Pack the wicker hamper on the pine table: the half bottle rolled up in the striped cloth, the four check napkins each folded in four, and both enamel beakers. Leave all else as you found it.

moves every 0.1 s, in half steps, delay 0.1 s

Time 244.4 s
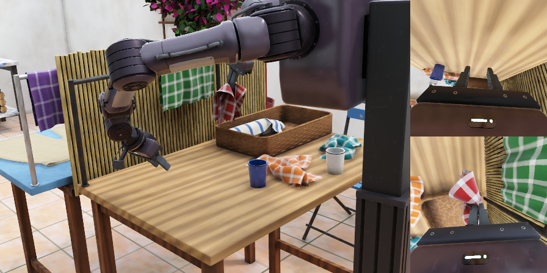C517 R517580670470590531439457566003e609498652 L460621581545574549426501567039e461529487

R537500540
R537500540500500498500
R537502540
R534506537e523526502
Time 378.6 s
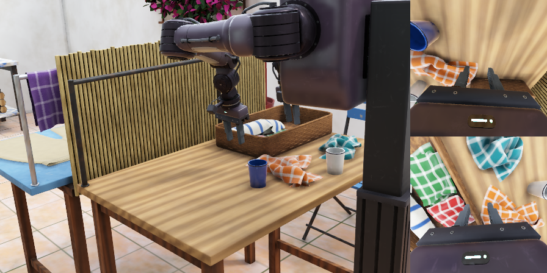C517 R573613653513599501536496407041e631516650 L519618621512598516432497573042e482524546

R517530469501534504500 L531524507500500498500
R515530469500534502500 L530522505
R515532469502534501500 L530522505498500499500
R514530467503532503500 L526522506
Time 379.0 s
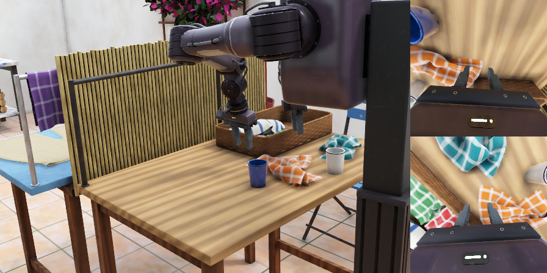C517 R576621647511599499510498401041e634519649 L526623623513598515432498573042e487528549

R516530467503532503500 L530522505
R515528469502532501500 L528520505500500498500
R510520477500526502500 L521516503
R506514484500516502500 L515510500
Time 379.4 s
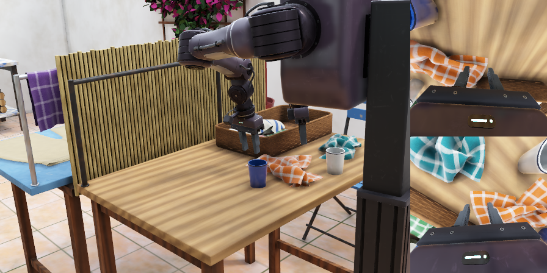C517 R579628640509600498486499401041e636521648 L532628625514598513432500573042e492531553

R504506491500508500500 L506504500
L501500498
R500498498
hold
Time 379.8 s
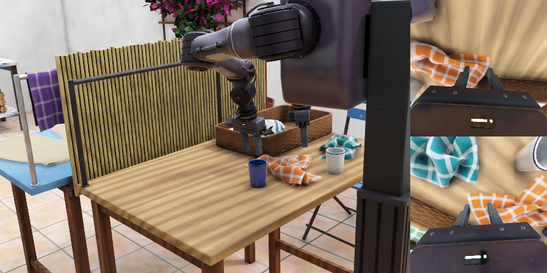C517 R580629639509600498480499402041e636522648 L533629625514598513432500573042e494532554

hold
R501506498 L501504498
R501514498 L502512500
R501522498 L504522499500502500500
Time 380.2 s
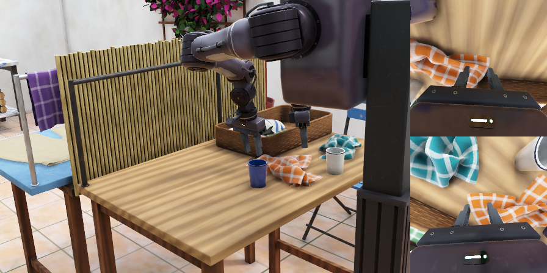C517 R580630639509600498480499402041e636522648 L534630625514598513432500573042e494533554

R503530497 L504530499
R506534499502498500500 L504532499
R504532499 L504530499
R501524498 L502524500
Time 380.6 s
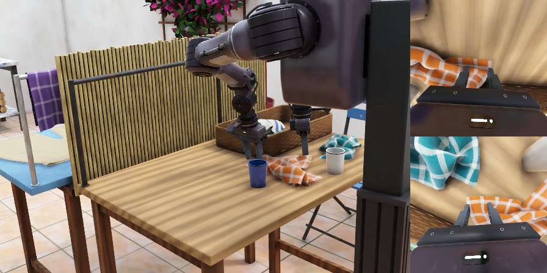C517 R581638639509600498481500402041e633524649 L534637626514598513432500574042e497536555

R501514498 L502516500
R501506498 L501506498
hold
hold
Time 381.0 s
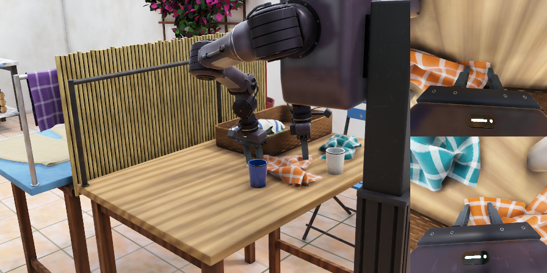C517 R581641639509600498481500402041e632525650 L535640626514598513432500574042e499539555

R500498498 L501498498
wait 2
L501500496
R501502498 L501502496
R501504498 L501504498
R501506496 L502504500500500500497
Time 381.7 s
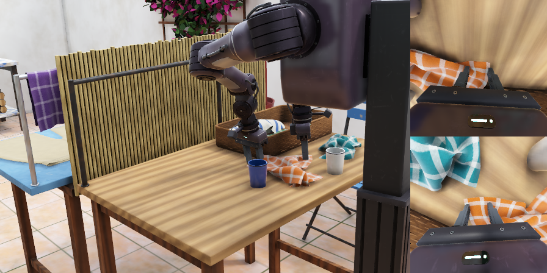C517 R581641639509600498481500402041e632525650 L535641626514598513432500574042e499539555

R501506498 L501504498
R501506498 L499504496
R501506498500500500493 L500504498500500502490
R501504498 L498504499500500502495
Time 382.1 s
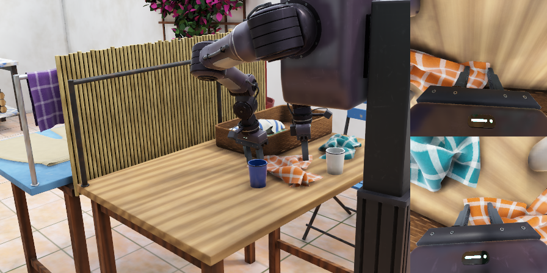C517 R581642639508600499481500402041e632525650 L535641626515598513432500574040e500539555

L498504499500500500504
R501504498500500500504
hold
R501504498
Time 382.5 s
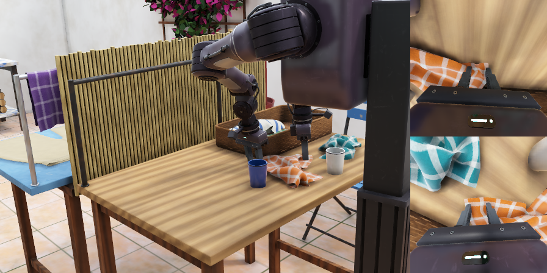C517 R581642639508600499481500402034e632525650 L535641626515598512433501574033e500540556

R501504498500500500496 L499504496500500502492
hold
R501504498500500498495
hold
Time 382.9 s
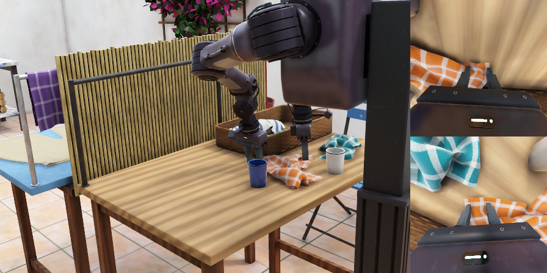C517 R581642639508600499481500402035e632525650 L535641626514598513433500574033e500539556

L500506498
hold
R501504498500500500494 L500504498502500500496
hold
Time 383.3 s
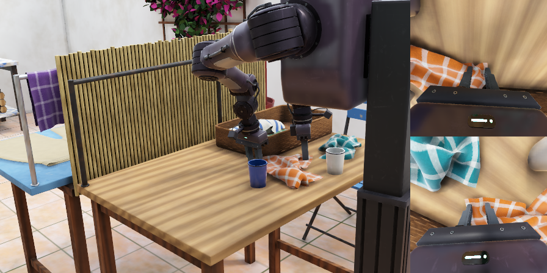C517 R581642639508600499481500402030e632525650 L535641626514598512433500574029e501539556

hold
L497506497
R501504498500500500496 L497506497500498502494
hold
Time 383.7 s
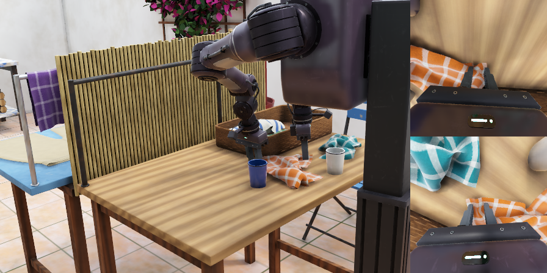C517 R581642639508600499481500402024e632525650 L535641626515598513433500574025e500540555

L498504499
hold
R501504498500500498493 L498504499500500500495
hold
